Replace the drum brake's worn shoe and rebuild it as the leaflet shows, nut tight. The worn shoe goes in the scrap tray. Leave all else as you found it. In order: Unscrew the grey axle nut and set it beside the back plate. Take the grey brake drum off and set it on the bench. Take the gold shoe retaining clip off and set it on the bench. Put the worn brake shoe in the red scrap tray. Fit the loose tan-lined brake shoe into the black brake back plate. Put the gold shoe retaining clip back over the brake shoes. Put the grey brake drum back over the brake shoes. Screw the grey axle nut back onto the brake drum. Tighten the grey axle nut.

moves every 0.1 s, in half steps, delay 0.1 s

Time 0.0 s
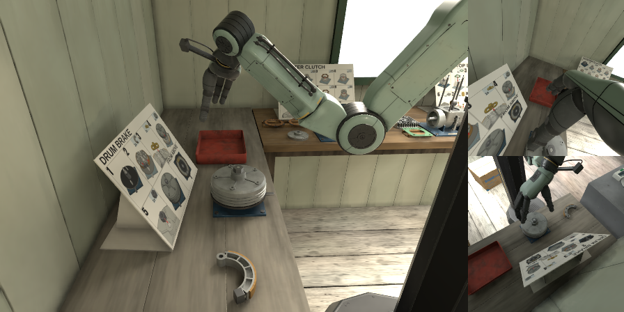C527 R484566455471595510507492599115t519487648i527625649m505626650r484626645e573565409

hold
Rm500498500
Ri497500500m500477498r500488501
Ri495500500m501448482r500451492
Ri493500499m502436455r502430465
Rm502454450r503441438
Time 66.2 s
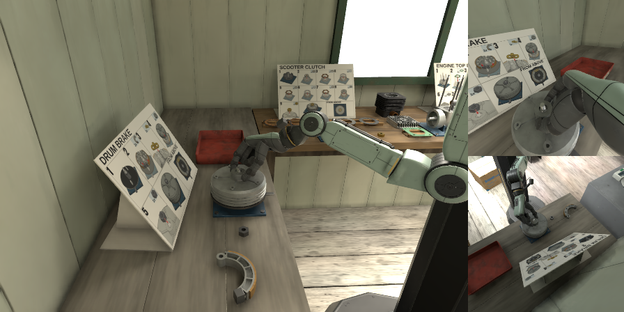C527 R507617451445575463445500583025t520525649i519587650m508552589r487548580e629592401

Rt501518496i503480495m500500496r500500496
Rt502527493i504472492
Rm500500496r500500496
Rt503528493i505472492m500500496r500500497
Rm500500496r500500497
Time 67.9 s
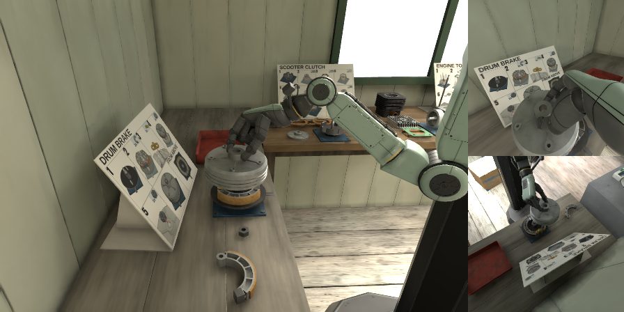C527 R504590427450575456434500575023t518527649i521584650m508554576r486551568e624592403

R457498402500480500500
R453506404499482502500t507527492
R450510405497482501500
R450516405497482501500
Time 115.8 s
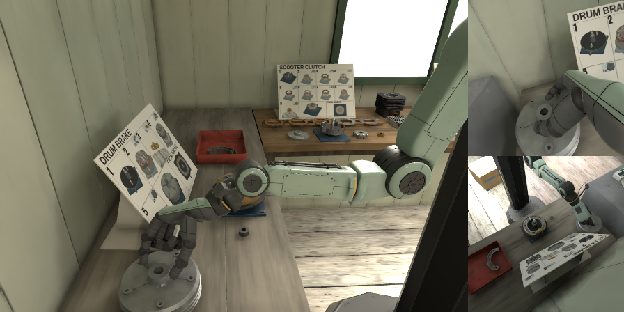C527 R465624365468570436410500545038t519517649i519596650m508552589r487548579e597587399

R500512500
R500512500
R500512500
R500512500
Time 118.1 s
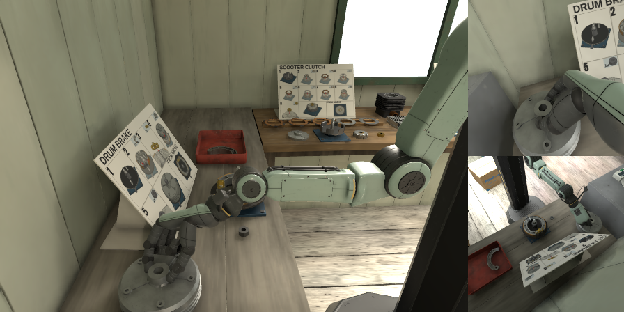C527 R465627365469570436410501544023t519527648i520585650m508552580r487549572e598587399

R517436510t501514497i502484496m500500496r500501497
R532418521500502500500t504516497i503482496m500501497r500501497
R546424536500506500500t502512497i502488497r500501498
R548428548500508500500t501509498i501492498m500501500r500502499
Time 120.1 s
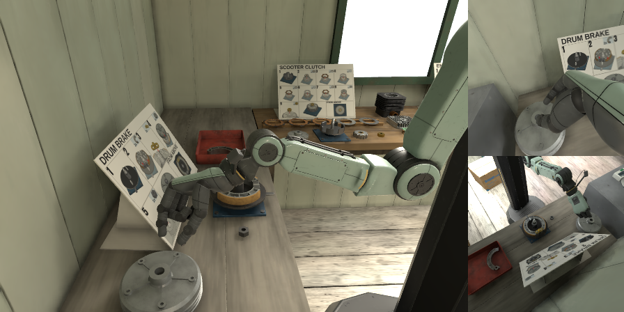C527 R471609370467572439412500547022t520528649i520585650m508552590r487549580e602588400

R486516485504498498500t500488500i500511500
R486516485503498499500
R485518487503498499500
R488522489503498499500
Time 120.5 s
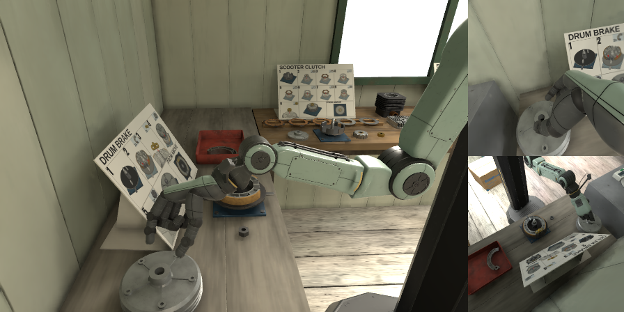C527 R468613367469574440411500546038t519517649i520596650m508552590r487549580e599587399

R490522490503498499500
R490522490
R492524491501498498500
R494526494
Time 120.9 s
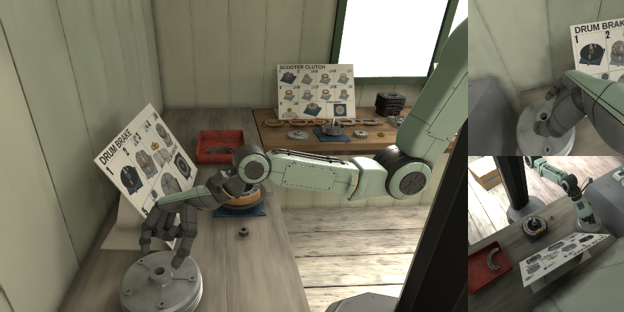C527 R466618365471575441410500544039t519516649i520596650m507552590r487549580e596587398

R495526497
R498526499
R500526500
R500528500
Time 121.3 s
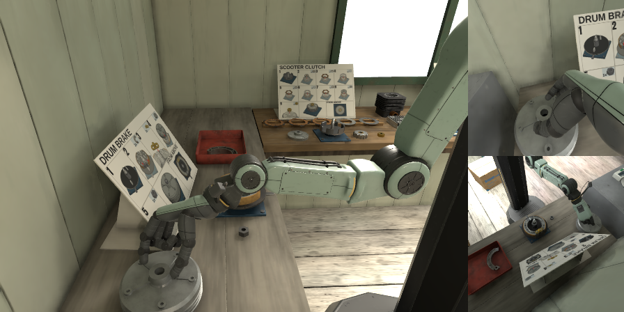C527 R465623364471575441410500544039t519516649i520596650m507552590r487549580e596587398

R500528500
R500518500
hold
hold
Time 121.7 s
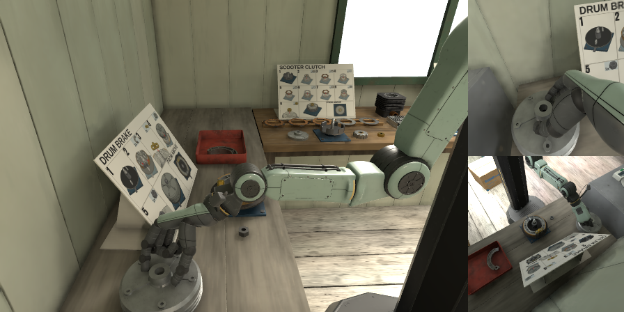C527 R465627364471575441410500544039t520516649i520596650m507552590r487549580e596587398

Rt499504500i499497500
Rt499506500i499495500
hold
Rt499505500i500495500
Ri500494500
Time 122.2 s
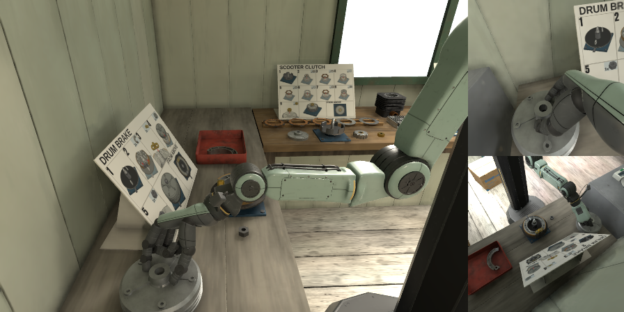C527 R465627364471575441410500544032t520521649i519592650m508552590r487549580e596587398

Rt499504500i500494500
Rt499504500i500494500
R500502500t499505500i500494500
Rt499505500i500497500
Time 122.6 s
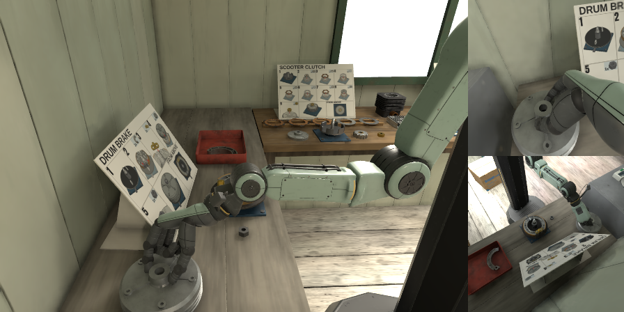C527 R465627364471575441410500544025t520525649i520586651m508552590r487549580e596587398

Rt499503499i500495499
Rt500515497i502483496m500500497r500500497
Rt501527493i504472492m500500496r500500496
Rt502532490i505467489
Rt502531491m500500496r500500497
Rt502532490m500500496r500500497
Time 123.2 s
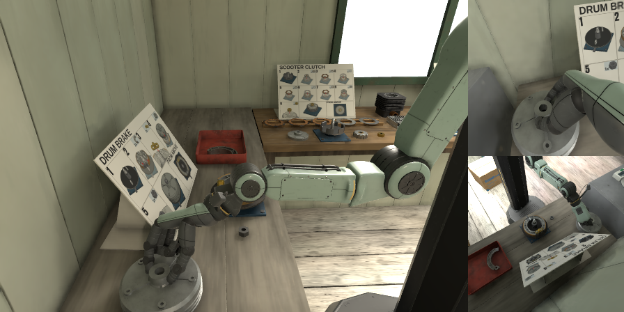C527 R465627364471575441410500544022t520527649i520584650m508552585r487549576e596587398

Rr500500497
Rm500500496r500501497
Rt502531491r500501497
Rm500500496r500501497
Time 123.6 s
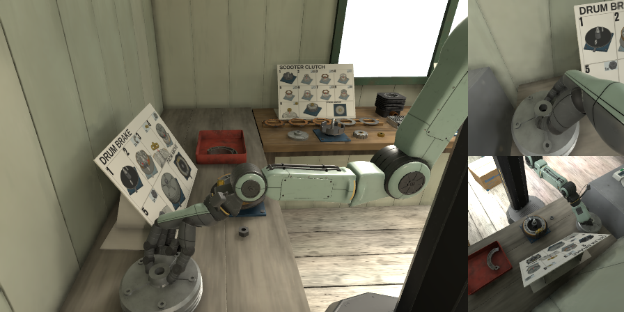C527 R465627364471575441410500544022t520527649i520584650m508552580r487550572e596587398

hold
Rm500501497r500501497
R500498500
R500488500
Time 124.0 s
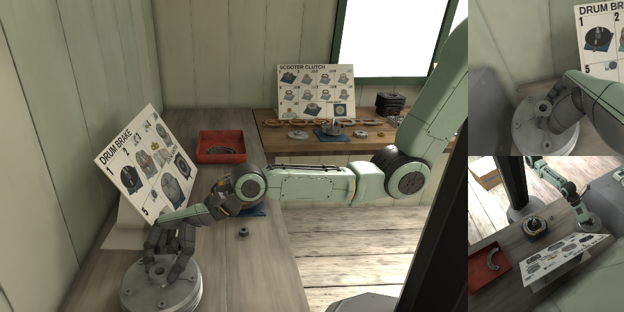C527 R465627364471575441410500544023t520527649i520584650m508553577r487551568e596587398

R504472500
R513450505
R527430518501504503500
R544416536499508502500t506531490m500501499r500501500
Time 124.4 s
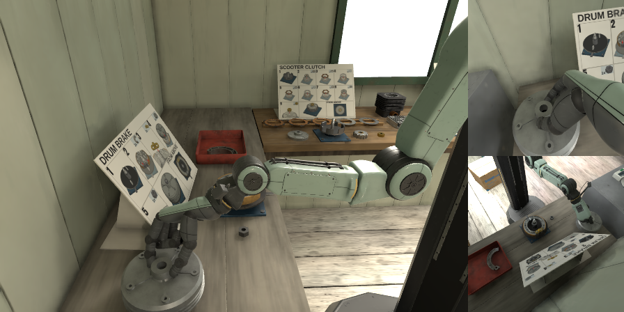C527 R468620366470576442411500545023t517527648i520584650m508553576r487551568e599588399

R553416553499508502500
R555424566500510500500
R555436573500512500500
R554444579500512500500
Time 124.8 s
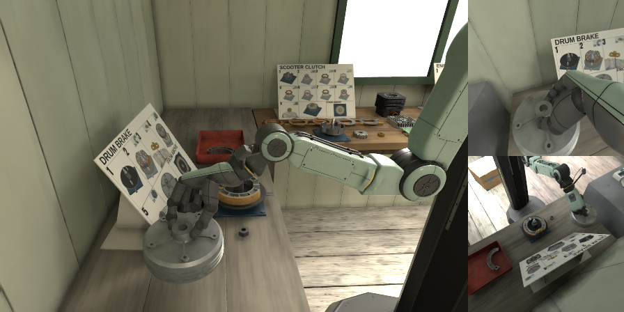C527 R480604379465576444415500553023t518527648i520584650m508554575r487552568e609590401

R554450584500514500500
R553454588499514502500
R552460590500514500500
R551466591500516500500t506531491
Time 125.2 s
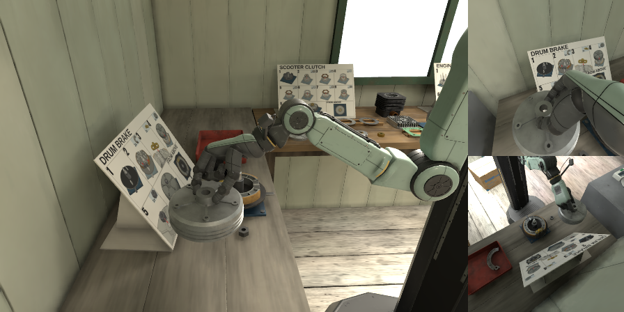C527 R491596399459575448421500561023t518527648i520584650m508554575r487552568e618591403

R549470592500516500500
R548474594500516500500
R546478597500518500500
R545486599500518500500
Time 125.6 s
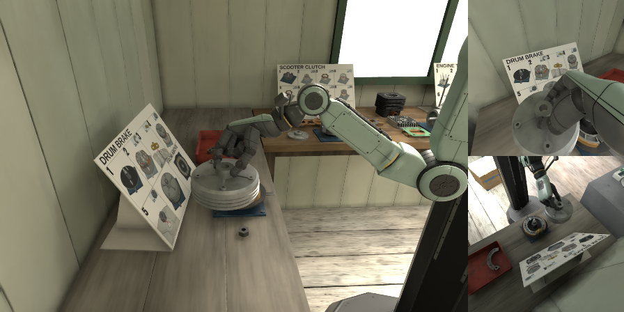C527 R501591419453575453430500571023t519527648i520584650m508554575r487552568e624592403

R542492600500516500500
R537502601500518500500
R530518597502518501500
R518538586502516501500
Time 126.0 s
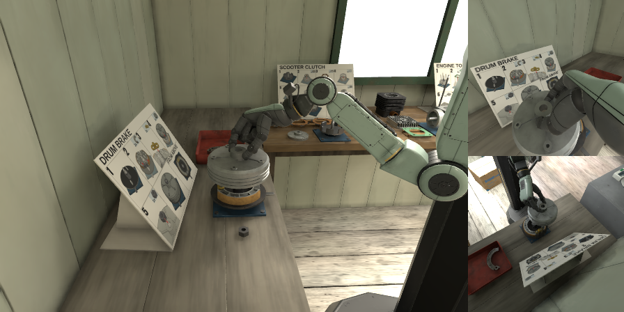C527 R508593441448575460439500579023t519527648i520584650m508554575r487552568e626592403

R504550566500512500500
R492550539500508500500
R488538516502504501500
R495516504
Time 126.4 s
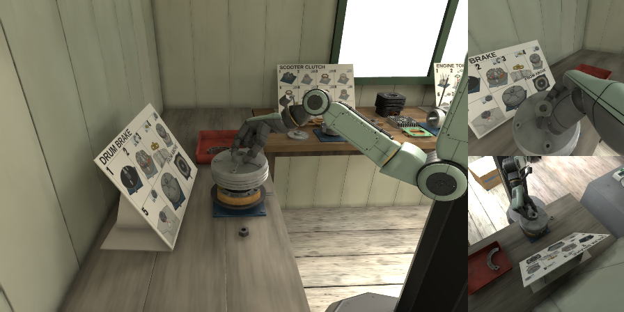C527 R507604451446575462444501583023t519527648i520584650m508554575r487552568e626592403

hold
hold
hold
Rt506532491
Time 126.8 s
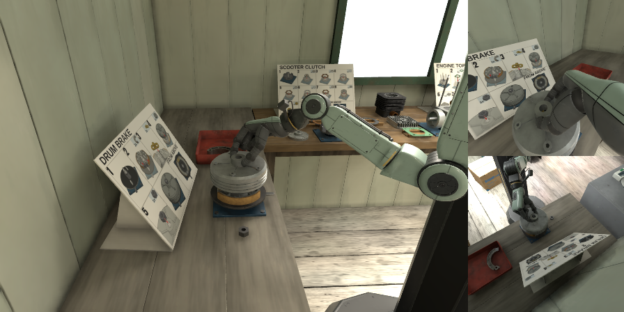C527 R507605451445575463444500583023t519527648i520584650m508554575r487552568e626592403

R500496500
R500504500
R503514499499500502500
R503520499
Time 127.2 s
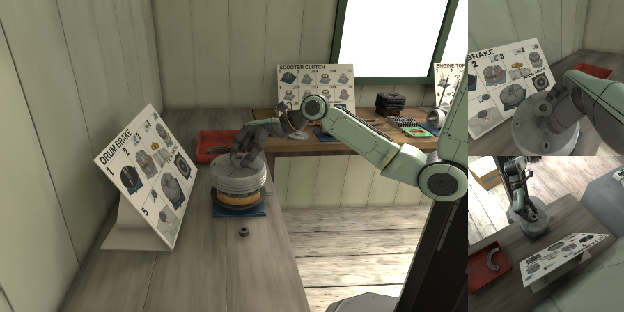C527 R507607451445575463444500583023t520527649i520584650m508554575r487552568e627592403

R502524501499500502500
R502524501
R503526499
R503526499
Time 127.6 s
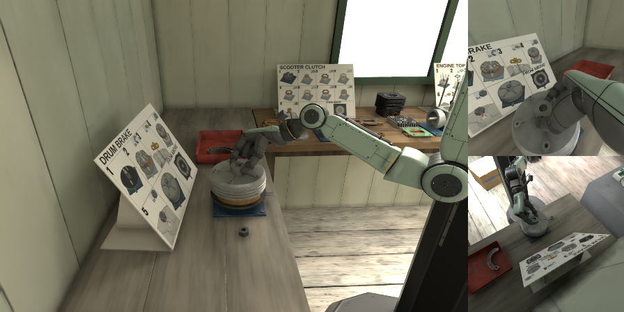C527 R507612451444574462444500583023t521527649i520584650m508554575r487552568e628592402

R503532499
R501532498
hold
hold
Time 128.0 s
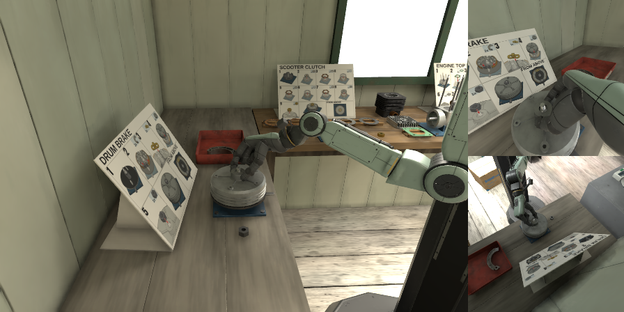C527 R507617451445574462444500583023t521527649i520583650m508554575r487552568e629592401

hold
Rt502528492i504473492
R499502497t501512498i502489498
Rt501500500i500501500
R499502497498500499500t500499500
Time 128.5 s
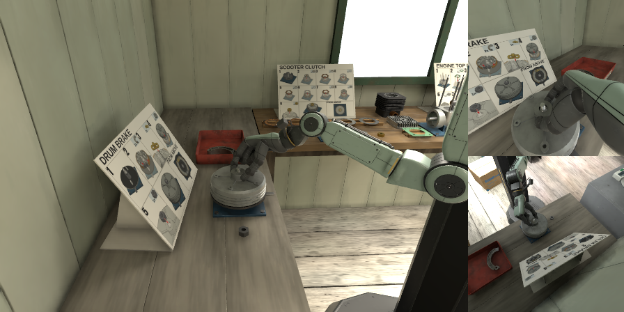C527 R507617451444574463444500583025t521526649i520585650m508554575r487552568e629592401

hold
R498498499t500499500i500500499
R501478498t501498500i500502500
R502456497501496498500t500494500i500506500m500499503r500499502
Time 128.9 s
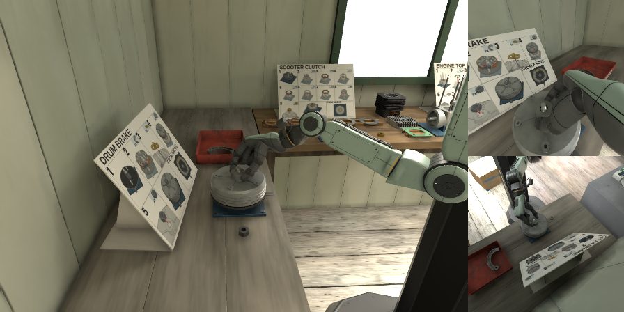C527 R507615451444574462444500583028t521524649i519587649m508554575r487552568e628592402

R500452488506478494500i500507501m500498508r500498506
R497460480509462489500t499497500i500504500m500498509r500499506
R494474474511452488500m500499508r500499507
R494486469512448486500m500501506r500499506
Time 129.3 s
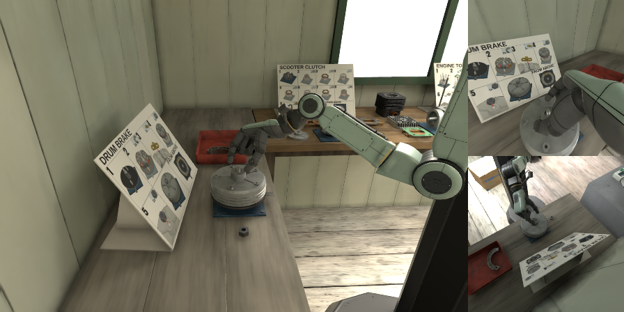C527 R507607446459580456426499567034t520519649i520592650m508552585r487550574e621591407

R498494467514446487500t499501500m500501504
R498498467515444490500r500499503
R496502466516446493500m500500501
R496504466517446494500m500500501
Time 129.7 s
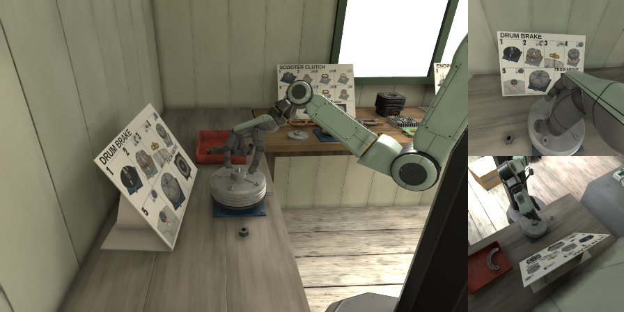C527 R507606439484587454405500533034t520520649i520592650m508552589r487548580e612590413

R497506464519446495500
R497506464518446496500
R500510463516446500500
R500512463517448503500
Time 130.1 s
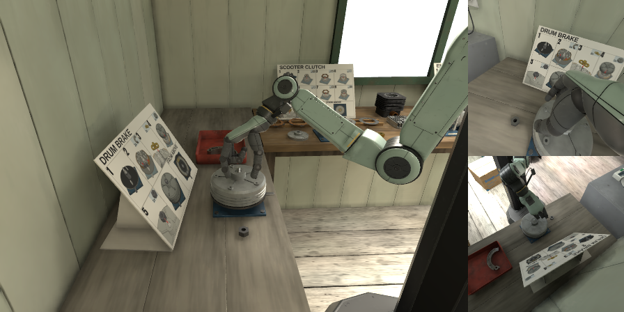C527 R508608431503594465400500492034t520520649i520592650m508552589r487548580e604588417

R500512463519448504500
R501514462519446504500
R501518462515448506500
R503522463514448508500
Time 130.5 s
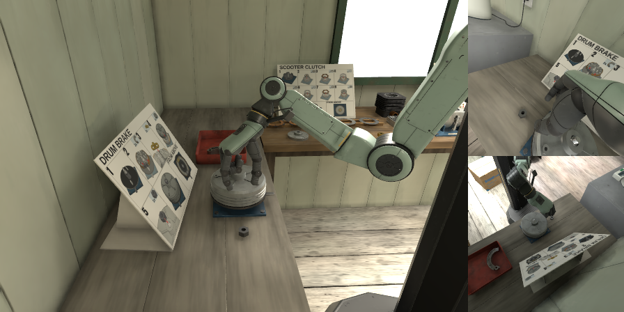C527 R509611425510597479409500458034t520520649i520592650m508552589r487548580e600587417

R504526465515448511500
R505530464514448512500
R505538464513448514500
R504546465511450513500
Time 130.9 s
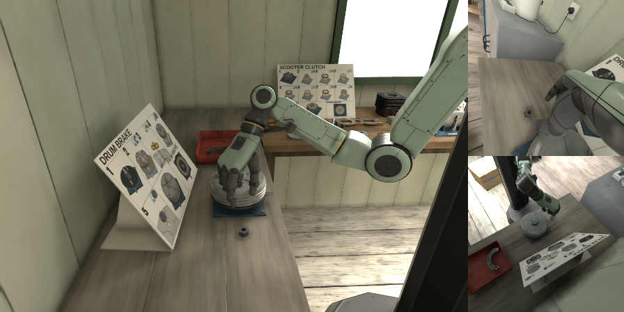C527 R509619416506600495437500422034t520520649i520592650m508552589r487548580e598586415

R503554474507462511500
R503554483505474507500
R503534490
hold
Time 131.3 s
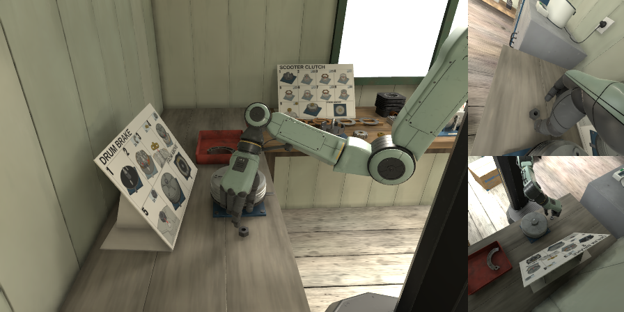C527 R510629412501600500455501411034t520520649i520592650m508552589r487548580e598587413

R500500500499500502500
hold
hold
R500508500500502500500t500502500i500499500
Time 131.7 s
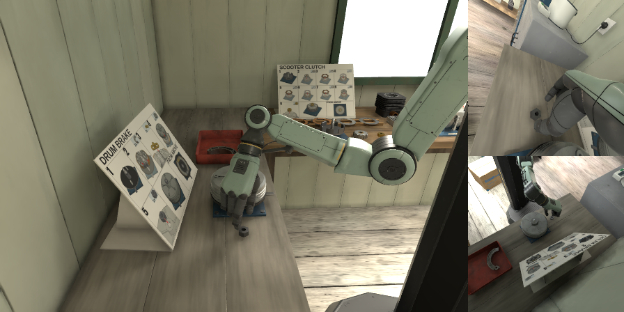C527 R510629412500600500455500411034t520520649i520592650m508552589r487548580e598587413

R500518500500504500500t500505500i500496500
R500524500t500505500
R500522500500502500500t500505499i500496500
R500522500t500505499i500496500
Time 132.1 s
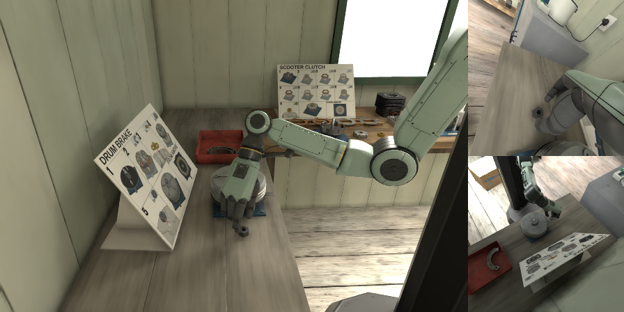C527 R510634412500600500453500412027t520525649i520589650m508552589r487548580e599587412

R500522500t500503500i500496500
R500522500t500498500i500499500
R500520500t500506499i500493499m500500499r500500499
R500512500t499500500i500499500m500500501r500500501
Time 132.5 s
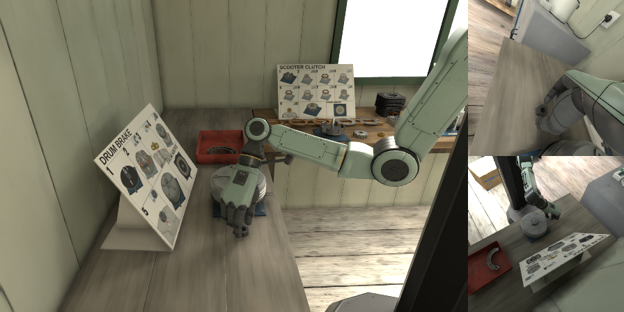C527 R510639412500600500453500412022t520528648i520585650m508552589r487548580e600587412

Rt500503500i500497500m500500501r500501500
Rt501513497i502487497m500500498r500500498
Rt500501500i500498500m500501500r500500499
Ri499503501r500500501
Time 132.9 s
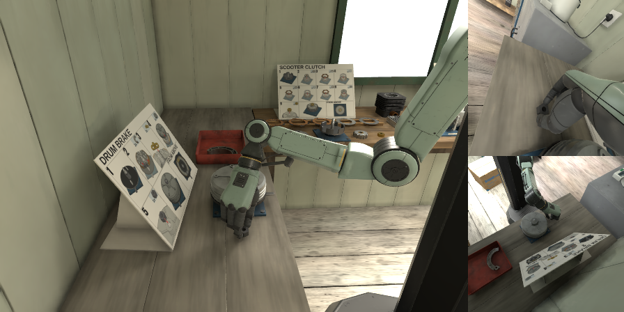C527 R510639412500600500453500412012t520535647i521578649m508552588r487549578e600587412

Rt500499501i500500501m500500501r500500501
Rt501512497i502488497m500500497r500500498
Rt502523494i503477493m500500496r500500496
Rt499499501i499501501m500500501r500500501
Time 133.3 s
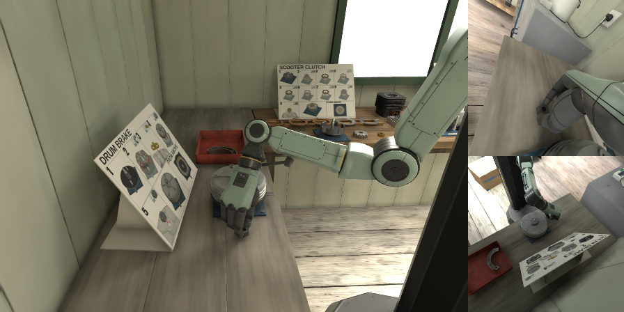C527 R510639412500600500453500412011t520536647i521577649m508553587r487549578e600587412

Rt501507499i501493499m500500501r500500501
Rt502516495i503484495m500500497r500501498
Rt503522493i504478492m500500496r500500496
Rt502521493m500500496
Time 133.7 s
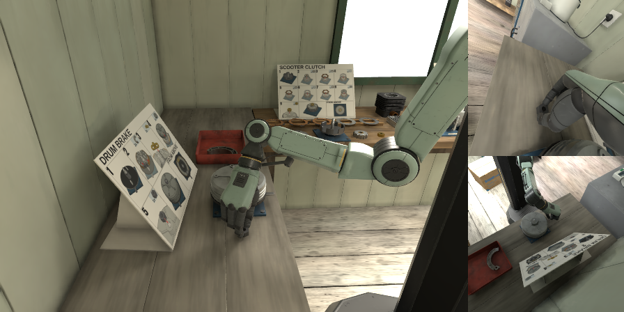C527 R510639412500600500453500412009t520536648i521576649m508553585r487549576e600587412

Rt502523493i503478493m500500496r500500497
Rr500500497
R500496500m500500496r500501497
R500494500i503478492m500500496r500501497
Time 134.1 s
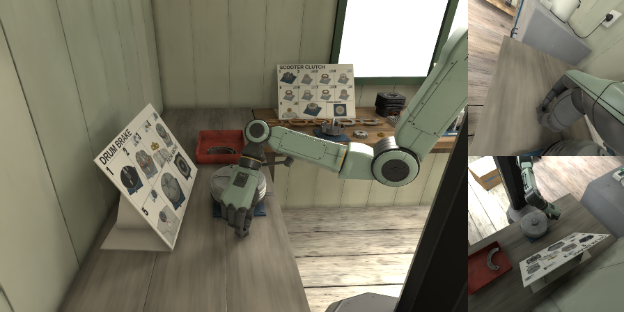C527 R510639412500600500453500412009t519537648i521577650m508553581r487549573e600587412

R500494500
Rt503522493i504477492m500501497r500501497
hold
hold
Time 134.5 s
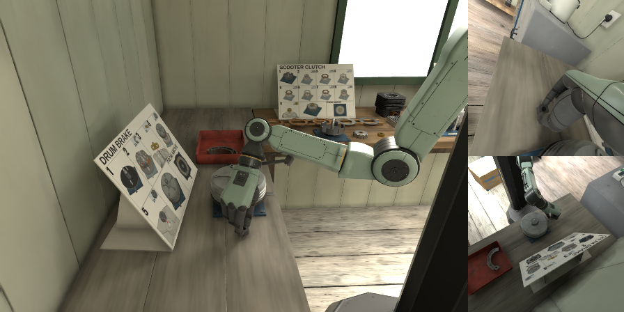C527 R510638412500600500453500412010t519537648i521577650m508554576r487551569e600587412

R500496500r500501499
R500486500e500486500
R500472500e500470500
R500460500e500460500
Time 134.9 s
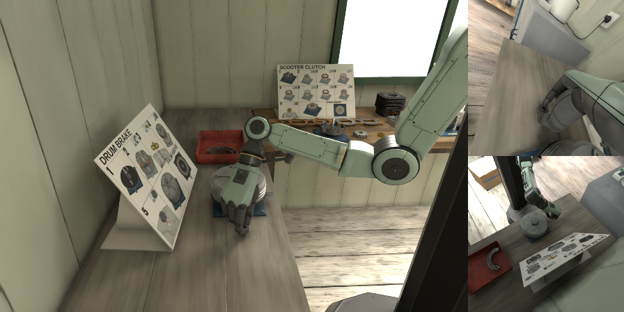C527 R510635412500600500453500412010t519537648i521577650m508554576r487552568e600584412

R500450500e498458499
R500448500e498458499
R500454500e500458500
R500456500e500458500
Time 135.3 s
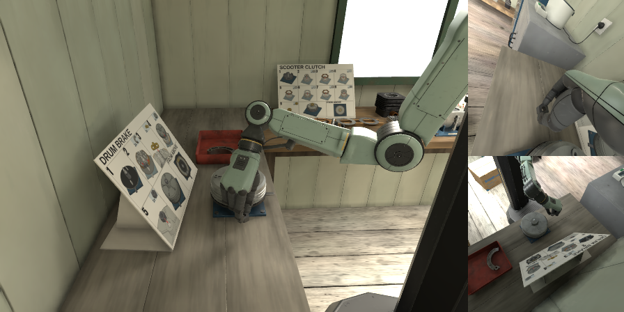C527 R510625412500600500453500412010t519537648i521577650m508554576r487552568e600577412

R500458500e500458500
R500458500e500458500
R500458500e500458500
R500460500e500458500
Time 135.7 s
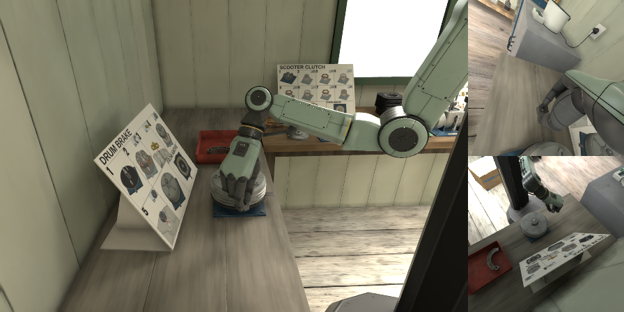C527 R510615412500600500453500412010t519537648i521577650m508554576r487552568e600566412

R500460500e500458500
R500462500e500458500
R500470500e501458498
R501484498e501474498
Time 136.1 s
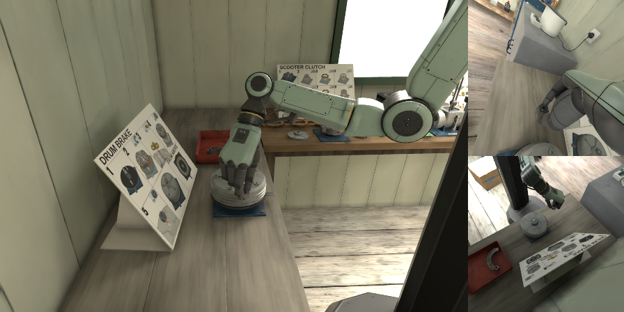C527 R510608412500600500453500412010t519537648i521577650m508554576r487552568e600559412

hold
R500500500
hold
hold
R501498503500498500500
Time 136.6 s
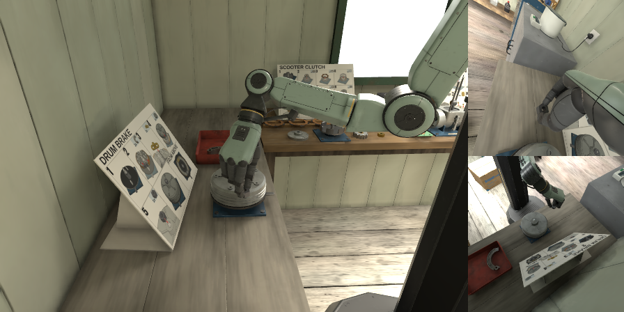C527 R510607412500600500453500412010t519537648i521577650m508554576r487552568e600556412

R500494516500484500500
R497490533500468500500
R494488547500454500500t504522493
R493488553501448498500
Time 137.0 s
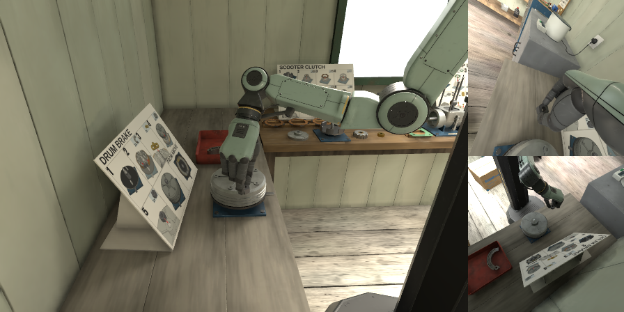C527 R509605417499600500469500405010t519537648i521577650m508554576r487552568e592552417

R494486554501446498500
R496486555501446498500
R495486562501458498500
R493486569500474500500
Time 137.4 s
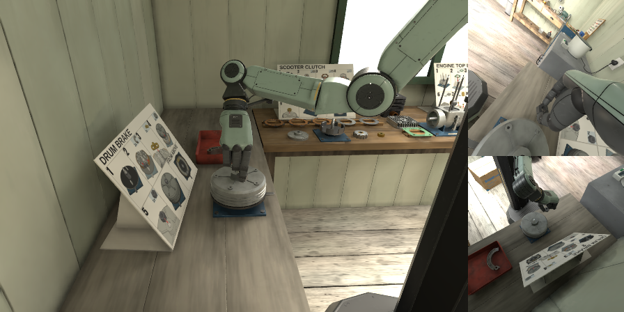C527 R508603428500600500504500400010t520537648i521576650m508554576r487552568e581546423

R494488575500484500500
R495494578501486498500
R495502562501476498500
R497508542501464498500
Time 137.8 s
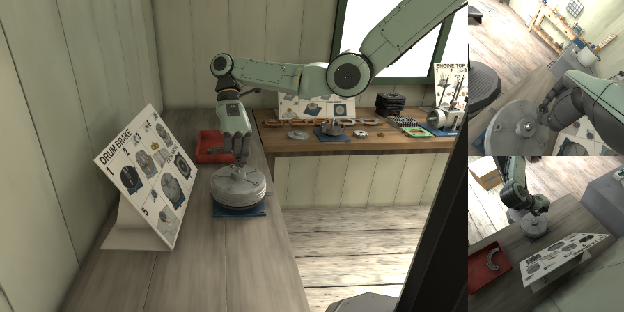C527 R507601446500600499522499402010t521537648i521576650m508554576r487552568e568534435

R496510523503458499500
R498510508502456501500
R500508500502450501500
R500506500502448501500
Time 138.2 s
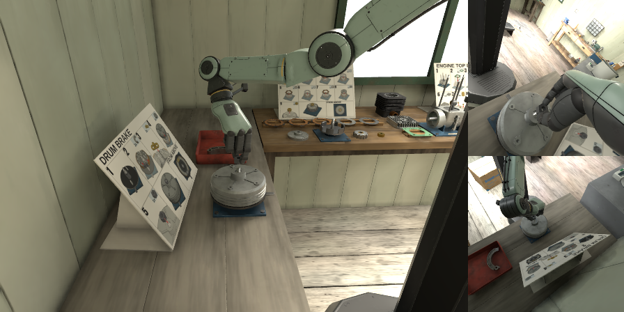C527 R506604450500600499552499415010t521537648i521576650m508554576r487552568e559525436

R498510499503460499500
R499514497501474498500
R500510500500486500500
R500502500
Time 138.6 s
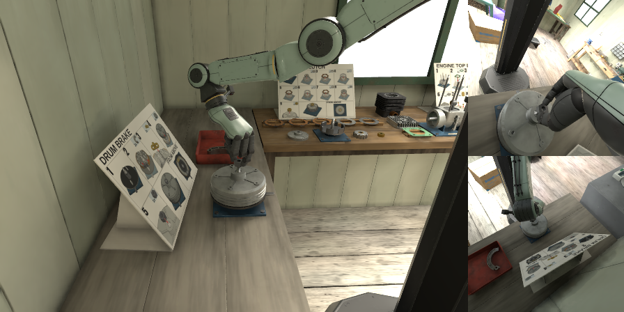C527 R506606450500600499573499432010t521537648i521576650m508554576r487552568e554520435

hold
hold
R498502499
R496504495
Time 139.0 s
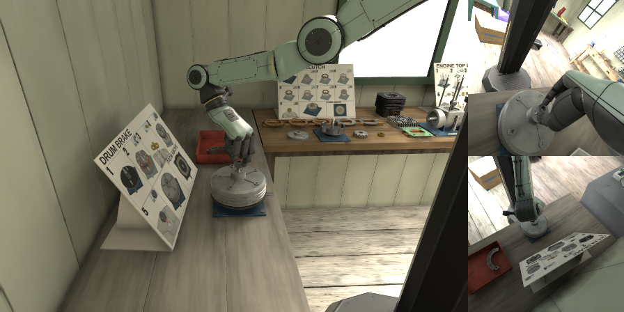C527 R506607450500600500574500433010t521537648i521576650m508554576r487552568e554521435

R498506496
R500508500
R500510500
R500510500
